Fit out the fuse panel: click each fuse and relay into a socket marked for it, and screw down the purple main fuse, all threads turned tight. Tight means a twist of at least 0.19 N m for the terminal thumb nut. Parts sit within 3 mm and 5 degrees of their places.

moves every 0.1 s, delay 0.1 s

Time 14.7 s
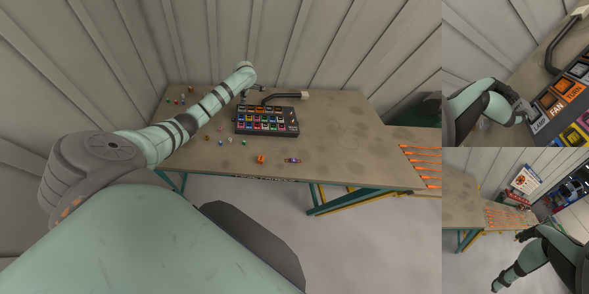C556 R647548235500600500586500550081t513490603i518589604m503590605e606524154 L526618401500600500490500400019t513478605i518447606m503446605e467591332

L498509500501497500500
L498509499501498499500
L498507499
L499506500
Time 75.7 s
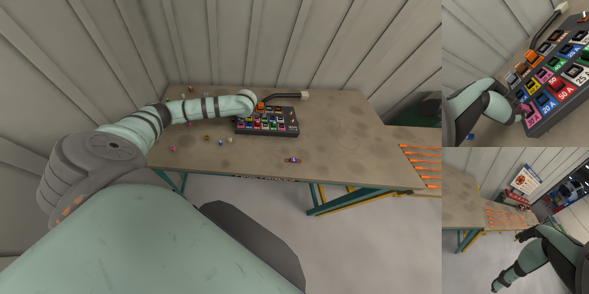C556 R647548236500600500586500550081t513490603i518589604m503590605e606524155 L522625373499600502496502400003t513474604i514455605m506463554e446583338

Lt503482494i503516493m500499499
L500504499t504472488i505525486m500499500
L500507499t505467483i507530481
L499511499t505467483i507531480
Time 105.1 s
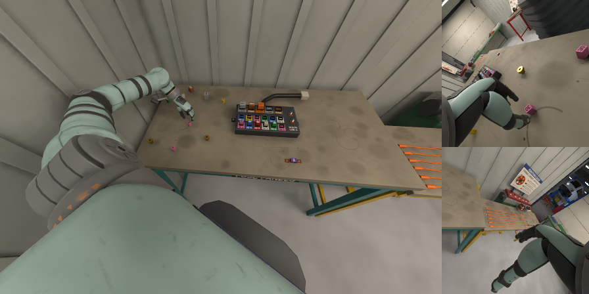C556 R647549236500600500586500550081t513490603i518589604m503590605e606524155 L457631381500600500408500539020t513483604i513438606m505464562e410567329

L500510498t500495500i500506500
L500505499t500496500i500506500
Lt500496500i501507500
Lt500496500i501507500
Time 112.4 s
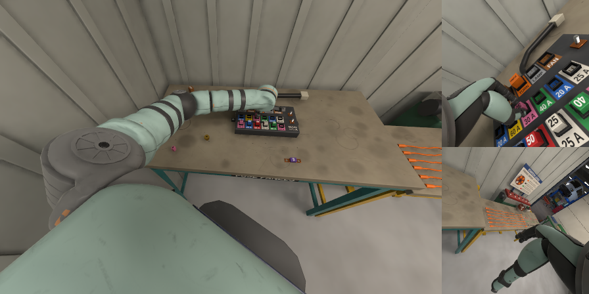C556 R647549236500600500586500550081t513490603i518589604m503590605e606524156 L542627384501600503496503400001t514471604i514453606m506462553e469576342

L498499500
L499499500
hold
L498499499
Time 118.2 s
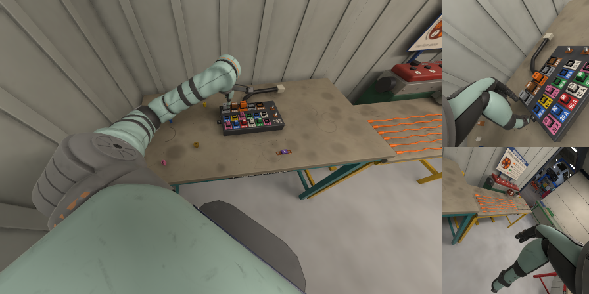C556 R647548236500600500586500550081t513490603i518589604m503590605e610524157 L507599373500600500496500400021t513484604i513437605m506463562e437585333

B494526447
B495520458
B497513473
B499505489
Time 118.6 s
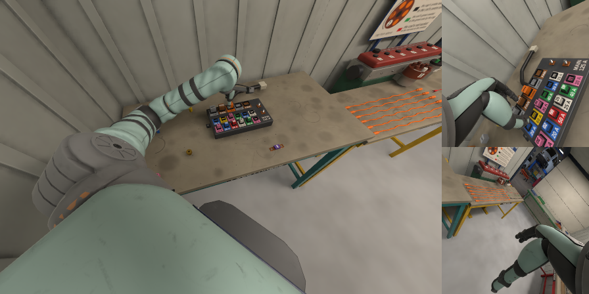C556 R648548235500600500586500550081t513490603i518589604m503590605e609524155 L507600373500600500495500400021t513484604i513437605m506463562e439585333

hold
hold
hold
hold
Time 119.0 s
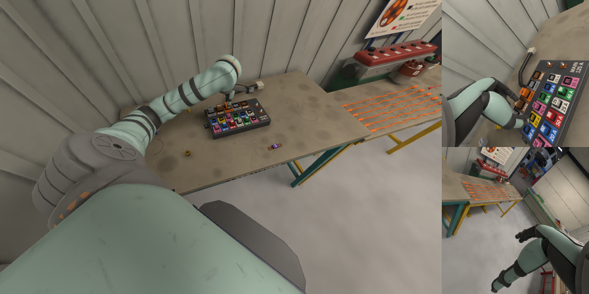C556 R647549236500600500586500550081t513490603i518589604m503590605e606524155 L507600373500600500495500400021t513484604i513437605m506463562e438585335

hold
hold
hold
hold
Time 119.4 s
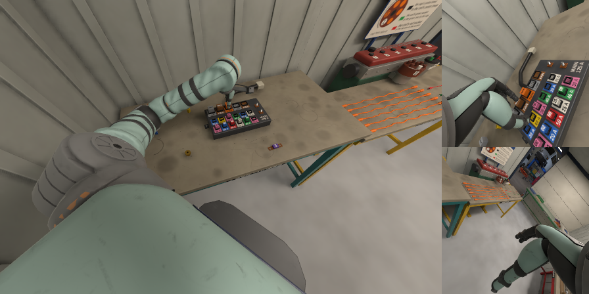C556 R647548235500600500586500550081t513490603i518589604m503590605e606524154 L507599373500600500495500400021t513484604i513437605m506463562e438585335

hold
R500501499e496494499 L500501499e496494504
R499507499e489487499 L499507499e489484510
R498511499e484483501 L498512500e486479514
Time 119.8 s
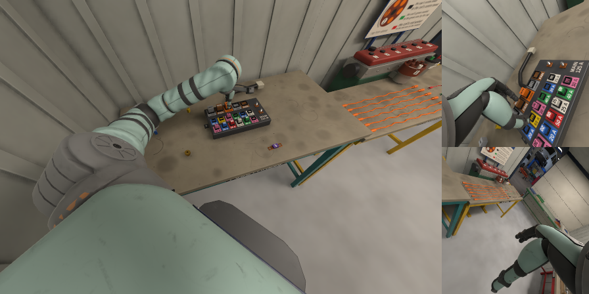C556 R647549235500600500587500550081t513490603i518589604m503590605e605522154 L507600372500600500496500400021t513484604i513437605m506463562e437583335

R498510500e479477504 L498510500e488476514
R498504500e478472506 Le491474511
R498498499e486480505 L498498500
Re495492502
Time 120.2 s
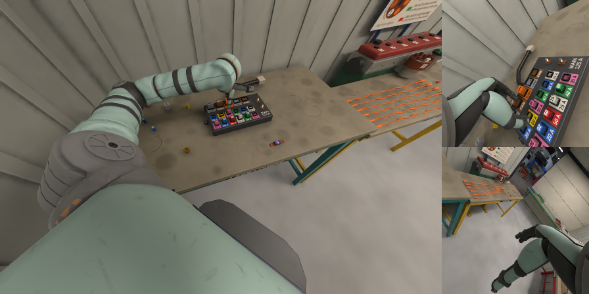C557 R646548234500600500586500550081t513490603i518589604m503590605e596507154 L506599371500600500496500400021t513484604i513437605m506463562e431568339

R499499498 Le500497500
hold
L499499500500499500500
L490502505500495500500
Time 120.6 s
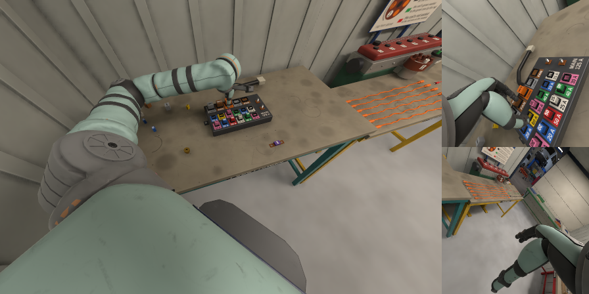C557 R646548234500600500586500550081t513490603i518589604m503590605e594506155 L506599372500600500496500400021t513484604i513437605m506463562e431566340

L480504511500489500500
L472506515500485500500
L469507517500483500500
L468507518500482500500
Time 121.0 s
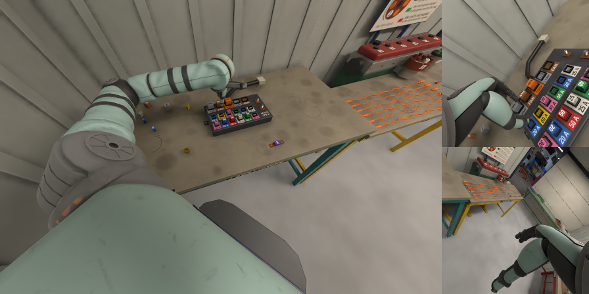C557 R646548234500600500586500550081t513490603i518589604m503590605e594506155 L496602377500600500514500401021t513484604i513437605m506463562e427565339

L468507518501482500500
L469507518501482500500
L468507519500481501500
L468506518500482501500
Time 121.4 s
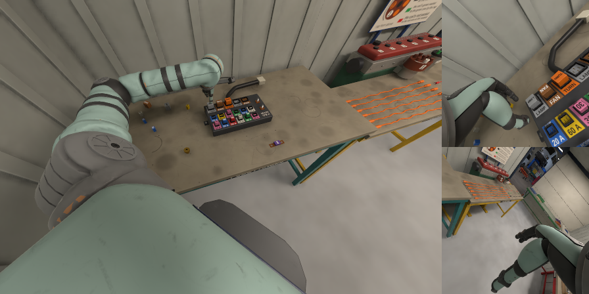C557 R646548234500600500586500550081t513490603i518589604m503590605e595506155 L483606385500600500541500409021t513484604i513437605m506463562e422563337

L468507518500482500500
L469507518500482500500
L469508517501482501500
L470511517501482501500
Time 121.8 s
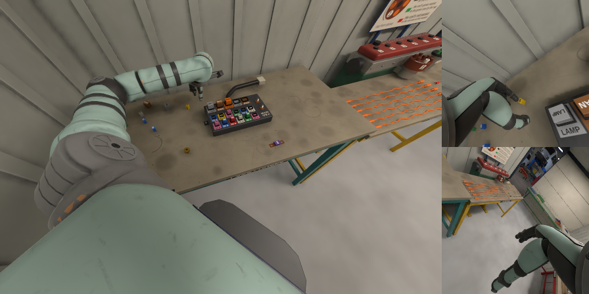C557 R646548234500600500586500550081t513490603i518589604m503590605e595506155 L469609394500600499565499424021t513484604i513437605m506463562e420562336

L472516516500482500500
L475520514500482500500
L478523512501483500500
L483521509501486500500
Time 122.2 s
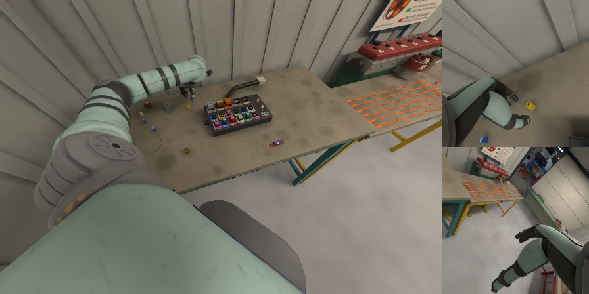C557 R646548234500600500586500550081t513490603i518589604m503590605e595506155 L457618401500600499584499445021t513484604i513437605m506463562e422565336

L487516507501489501500
L493509503501493501500
L498502500
hold
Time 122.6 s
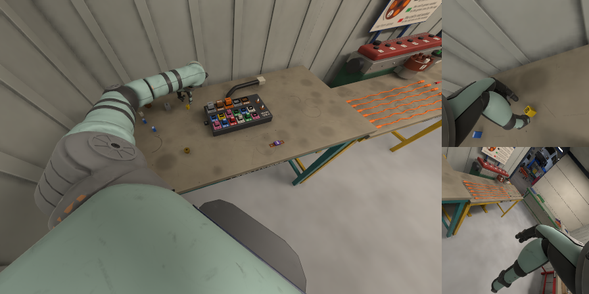C557 R646548234500600500586500550081t513490603i518589604m503590605e595506154 L452625404500600500591500458021t513484604i513437605m506463562e426569337

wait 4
L500498499
hold
L500498499
hold
hold
L499508499t500495500i500504500
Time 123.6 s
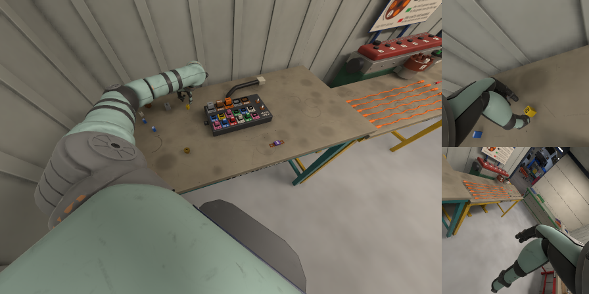C557 R646548234500600500586500550081t513490603i518589604m503590605e595506154 L452624404500600500591500458021t513484604i513437605m506463562e426569337

L499516498
L500515499t500495500i500504500
L500510499t500496500i500504500
L499504499t500496500i500504500
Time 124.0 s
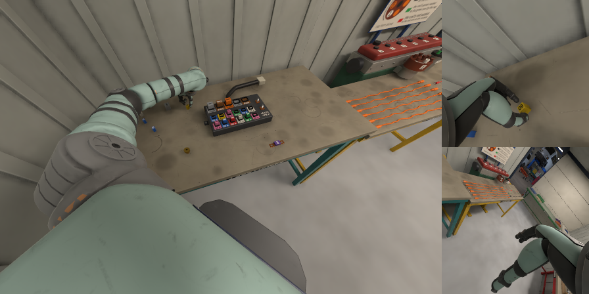C557 R646548234500600500586500550081t513490603i518589604m503590605e595506154 L452630404500600500591500458014t513479604i513441605m506463562e427572336

Lt500496500i500504500
Lt500496500i500504500
Lt500496500i500504500
Lt500496500i500504500
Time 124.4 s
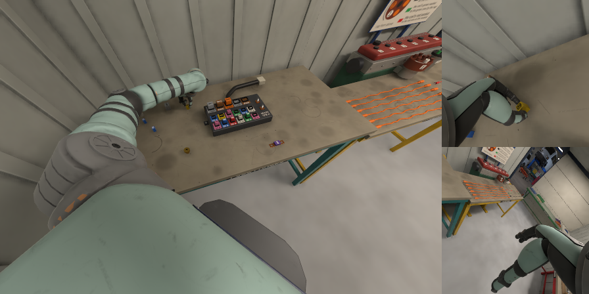C557 R646548234500600500586500550081t513490603i518589604m503590605e595506154 L452631404500600500591500458007t513475605i513446605m506463562e427572336

Lt499496500i500505500
Lt500496500i501505500
Lt500499500i500501500
L500499499t501494498i501506498m500500499
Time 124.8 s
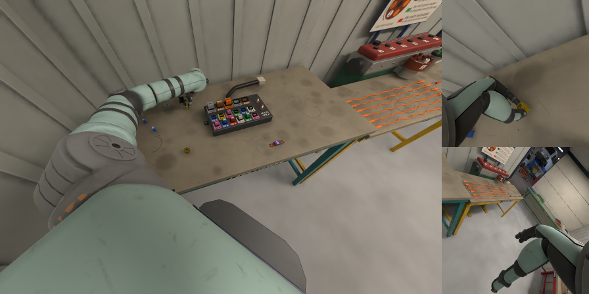C557 R646548234500600500586500550081t513490603i518589604m503590605e595506154 L452631404500600500591500458003t513472605i513449606m506463562e427572336

L500498499t501489496i501510496m500500497
L500490499t501486495i502513495
L499480499m500500497
L499469499500504500500i502513495m500500497
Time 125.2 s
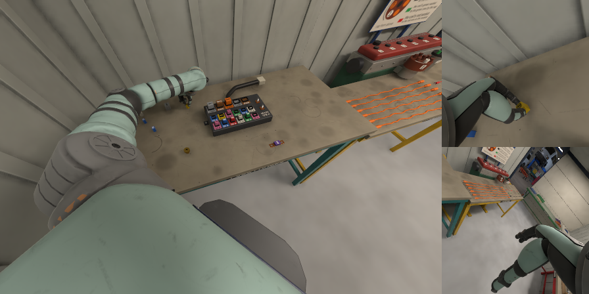C557 R646548234500600500586500550081t513490603i518589604m503590605e595506154 L452629403500600500591500458001t513470604i513450605m506463560e427571336

L502462498500508500500
L511462493499513500500m500500497
L522467487499517500500
R500499499 L532480482500518500500
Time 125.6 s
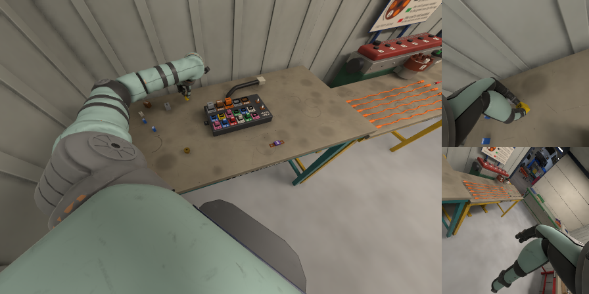C557 R646548234500600500586500550081t513490603i518589604m503590605e595506154 L456613402500600500583500444001t513470604i513451605m506463557e422564336

L539493478500518499500t502487495m500500498
L541498477499518500500
L541499477499518500500
L541499477500518499500m500499498
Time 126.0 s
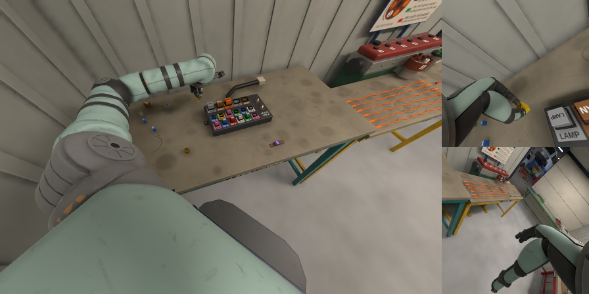C557 R646548234500600500586500550081t513490603i518589604m503590605e595506155 L473610392499600500564501423001t513470604i513451605m506463555e422564337

L540499476500518499500
L538500478499517499500
L534502480499515500500
L527506485500512500500
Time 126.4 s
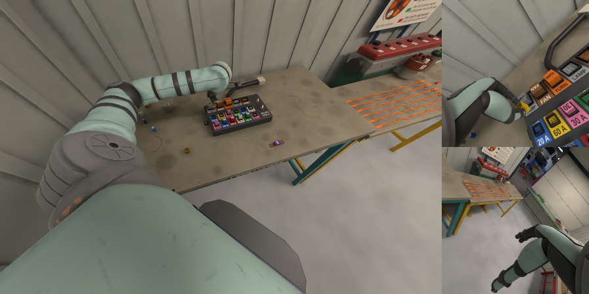C557 R646548234500600500586500550081t513490603i518589604m503590605e595506155 L491611383500600500541500409001t513470604i513451605m506462553e428567338

L518508490500509499500
L508505494500505499500
hold
L499499499
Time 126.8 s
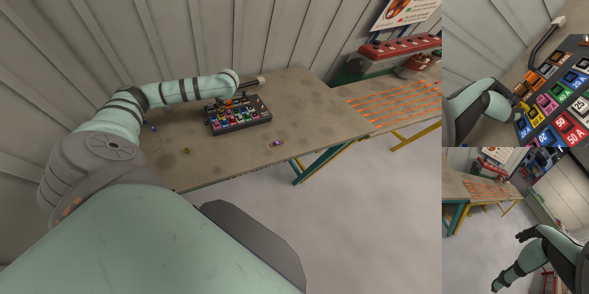C557 R646548234500600500586500550081t513490603i518589604m503590605e594506155 L498614379500600500530500405001t513470604i513451605m506462553e432571339

hold
hold
L498504499501500500500
L498510499502500501500
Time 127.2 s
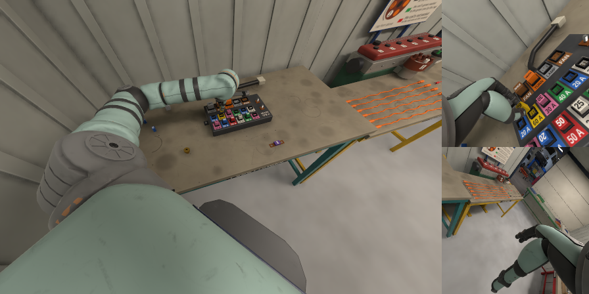C557 R646548234500600500586500550081t513490603i518589604m503590605e595506155 L498614379500600500531500405001t513470604i513451605m506462553e432571339

L498510500502500501500
L499507500
L499506499
L499504499
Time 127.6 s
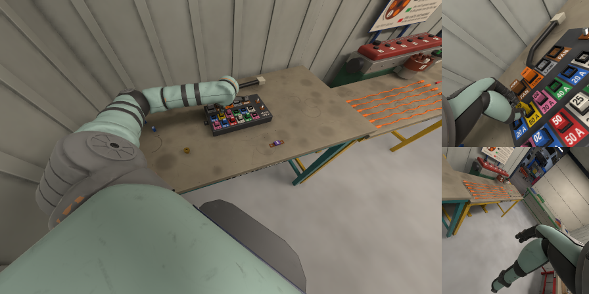C557 R646548234500600500586500550081t513490603i518589604m503590605e595506155 L497618379499600502530502405001t513470604i513451605m506462553e432573338

L499504499
L499504499
hold
hold
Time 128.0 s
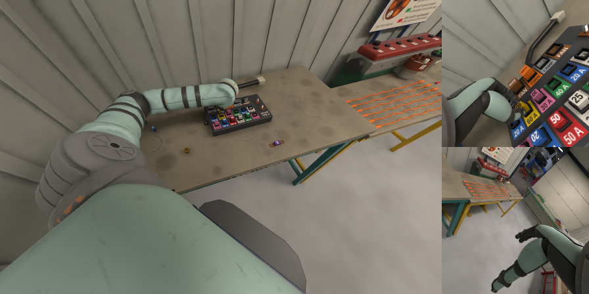C557 R646548234500600500586500550081t513490603i518589604m503590605e595506155 L497620379499600502531503405001t513470604i513450605m506462553e432574338

L500502500
hold
Lt502484494i503516493
Lt503474488i505526487m500500501
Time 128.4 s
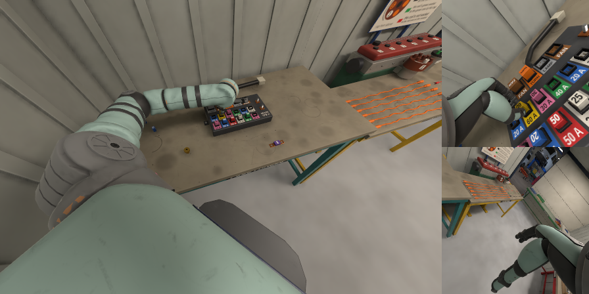C557 R646548234500600500586500550081t513490603i518589604m503590605e595506155 L497620379499600502531503405001t513470604i513451605m506462553e432574338

L499503499t505469484i507531482
L499506499m499500500
L499510499m500500499
L499513499
L499514499
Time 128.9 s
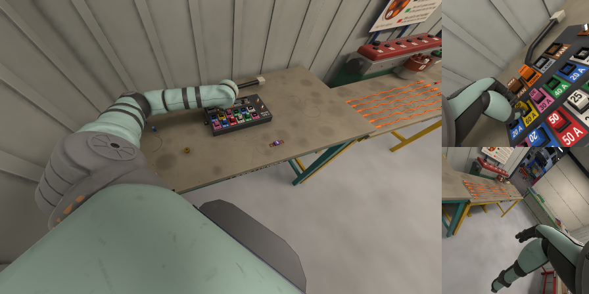C557 R646548234500600500586500550081t513490603i518589604m503590605e595506155 L497621380499600503531503405000t513469604i513451605m505462553e432575338

Lt504469483
hold
L500504500
L499499500
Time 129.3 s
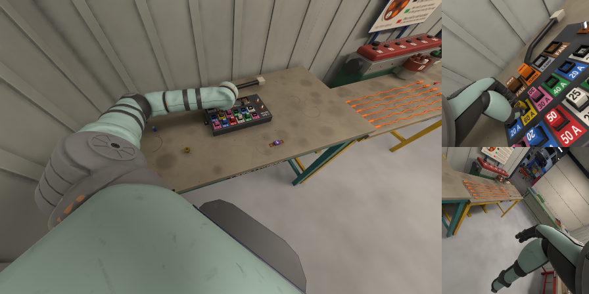C557 R646548234500600500586500550081t513490603i518589604m503590605e595506156 L497622380499600504531504405000t513468603i513450605m506462553e432576338

L499498500
hold
hold
Lt503476489i505524488
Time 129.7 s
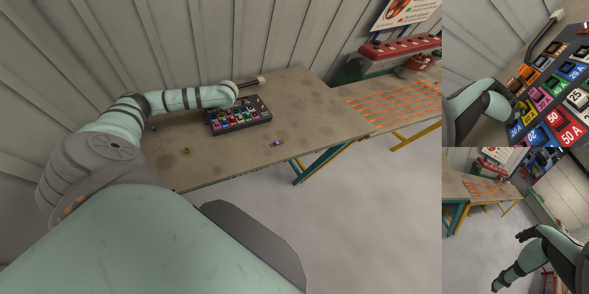C557 R646548234500600500586500550081t513490603i518589604m503590605e595506155 L497622379499600502531503405000t513469604i513451605m506462553e432575337

Lt501492497i502509497
Lt500501500i500499500
Lt500501500i500499500
Lt500501500i500499500
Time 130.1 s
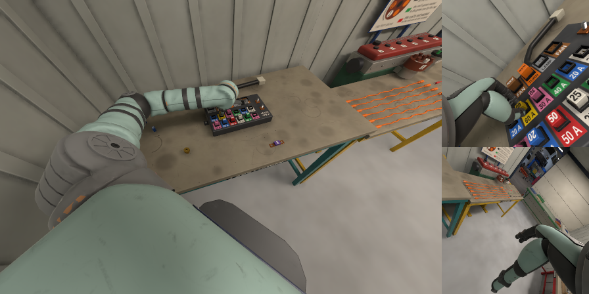C557 R646548234500600500586500550081t513490603i518589604m503590605e595506155 L497622379499600502531502405003t513471604i513449605m506462553e432575337

Lt500502500i500498500
Lt500506500i500495500m500500501
L499498500t500513500i499488499m500500502
Li499491500m500502506
Lt500507500m500502506
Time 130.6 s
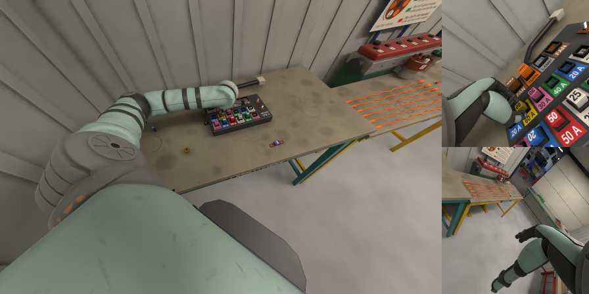C557 R646548234500600500586500550081t513490603i518589604m503590605e595506155 L497622379499600502531502405012t513477604i513443605m506462553e432575337

Lm499501506
Lm499500504
L499497499m500499503
L498486499
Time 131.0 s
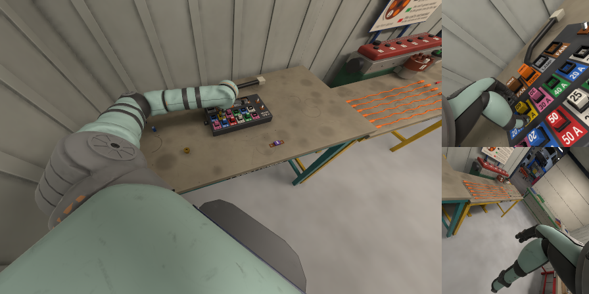C557 R646548234500600500586500550081t513490603i518589604m503590605e595506155 L497622379499600502531502405021t512484604i512437605m505464561e432575337

L494476500
L479475502500497500500
L463480504500494500500
L453489505499493500500
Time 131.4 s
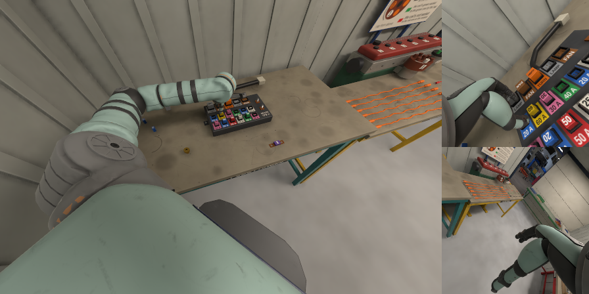C557 R646548234500600500586500550081t513490603i518589604m503590605e594506155 L493614379499600502532503405021t512484604i512437605m506463562e428570337

L448496506499493500500
L446500507500493500500
L447501507500492500500
L448503506500492500500
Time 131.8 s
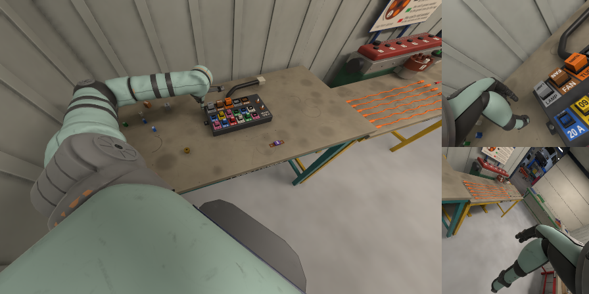C557 R646548234500600500586500550081t513490603i518589604m503590605e595506155 L471612382499600502542502409021t512484604i512437605m506463562e412561331

L448506506500493500500
L448507506499493500500
L448507506499493500500
L448507506500492500500
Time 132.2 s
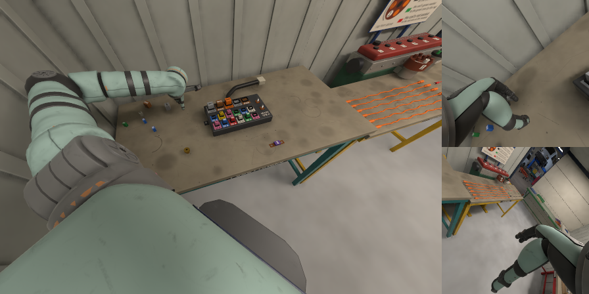C557 R646548234500600500586500550081t513490603i518589604m503590605e595506155 L448615385500600501552501415021t512484604i512437605m506463562e401550323

L448507506500492500500
L448507506500493501500
L448507505500493501500
L448507505500493500500
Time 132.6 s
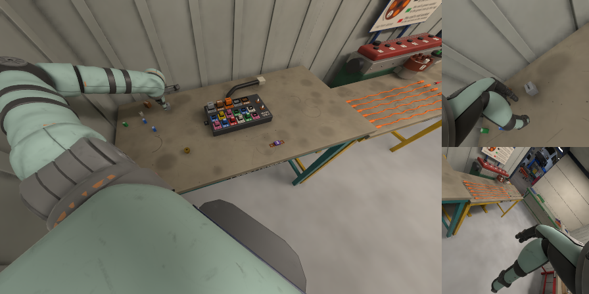C557 R647548234500600500586500550081t513490603i518589604m503590605e595506155 L425619388500600500562500421021t512484604i512437605m506463562e397540318

L449507506500493500500
L454507505500493500500
L460506505500494500500
L468504503500495501500
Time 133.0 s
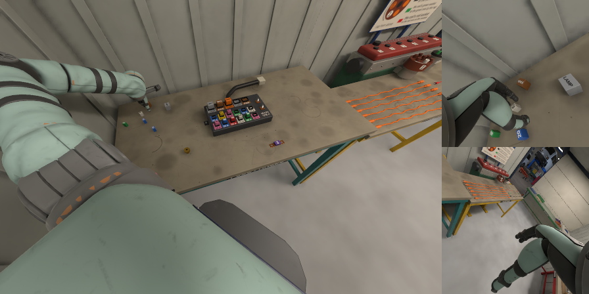C557 R647548234500600500586500550081t513490603i518589604m503590605e595506155 L403622391501600500570499428021t512484604i512437605m506463562e396537316

L477502502
L488500500500498500500
L497499499500499500500
hold
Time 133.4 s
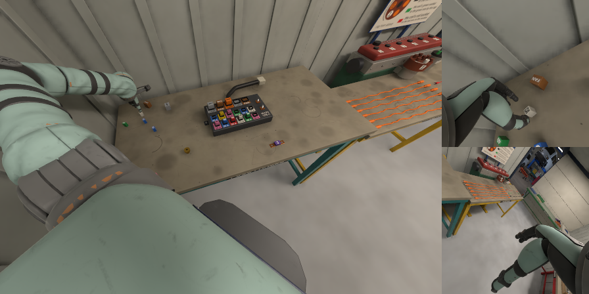C557 R647548234500600500586500550081t513490603i518589604m503590605e595506155 L392624392501600499573499432021t512484604i512437605m506463562e395539316

hold
hold
hold
L500507499501503500500t500496501i500506500
L500515499501505500500
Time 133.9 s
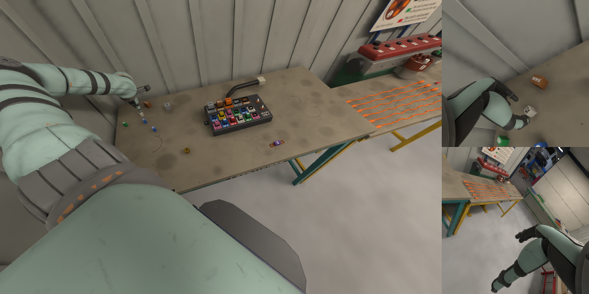C557 R647548234500600500586500550081t513490603i518589604m503590605e595506155 L392624392500600499573499432021t512484604i512437605m506463562e395539316

L500515499500504500500t500496500i500506500
L500510499t500495500i500506500
L500505499t500495500i500506500
Lt500495500i501506500
